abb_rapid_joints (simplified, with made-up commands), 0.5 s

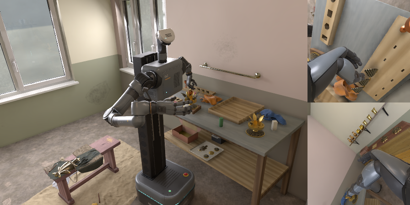R joints -22 51 36 111 -50 56 -154, 440 -343 456, 20 98 -6, 98 -20 -2, 96, tips 17 -10 123, 28 100 125, 6 105 125, -18 104 121. L joints -49 21 85 69 -115 95 -40, -117 701 94, 53 51 -68, 23 69 69, 25, tips 17 -26 123, 25 -67 124, 6 -67 125, -13 -40 66. Torso joints 663. Base. Camera 1044 -1224 933, -61 68 -41, 76 65 -7
T_ROB_R: MoveAbsJ [-21.7,50.7,36.1,111.4,-50.3,55.5,-153.9], v10, fine, tool0;
T_ROB_R: g_MoveTo 96.0;
T_ROB_R: Set_thumb [16.7,-10.4,122.6];
T_ROB_R: Set_index [28.4,99.7,125.5];
T_ROB_R: Set_middle [5.6,104.7,124.9];
T_ROB_R: Set_ring [-17.7,104.3,121.1];
T_ROB_L: MoveAbsJ [-49.0,21.0,84.5,68.7,-115.2,94.7,-40.2], v10, fine, tool0;
T_ROB_L: g_MoveTo 24.6;
T_ROB_L: Set_thumb [17.1,-26.0,123.2];
T_ROB_L: Set_index [25.4,-67.0,124.2];
T_ROB_L: Set_middle [5.6,-67.3,124.8];
T_ROB_L: Set_ring [-13.1,-40.3,66.4];
Set_torso [662.8];
Set_base [0.0,0.0,0.0];

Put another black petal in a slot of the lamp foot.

T_ROB_R: Set_thumb [16.9,-11.1,122.1];
T_ROB_R: Set_index [28.7,104.1,123.8];
T_ROB_R: Set_ring [-18.0,104.8,121.1];
T_ROB_L: MoveAbsJ [-46.4,27.2,83.0,58.2,-116.5,91.1,-43.1], v100, fine, tool0;
T_ROB_L: g_MoveTo 22.2;
T_ROB_L: Set_thumb [17.1,-28.0,124.2];
T_ROB_L: Set_index [25.4,-66.0,125.1];
T_ROB_L: Set_middle [5.6,-64.3,124.8];
T_ROB_L: Set_ring [-13.2,-40.3,66.5];
